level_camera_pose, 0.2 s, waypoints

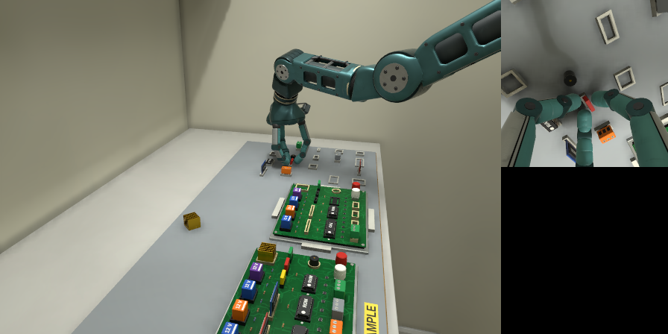R 101 359 921, 11 98 -17, 28 -20 -94, 14, tips 0 -14 150, 16 9 153, -12 7 150. Base. Camera 388, 0 38 92, 100 0 0
R525590480511598483528480406014t500500500i500500500m500500500 B500500500

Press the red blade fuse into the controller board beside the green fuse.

R525587480511598482528480406023t500493503i501500500m496502502
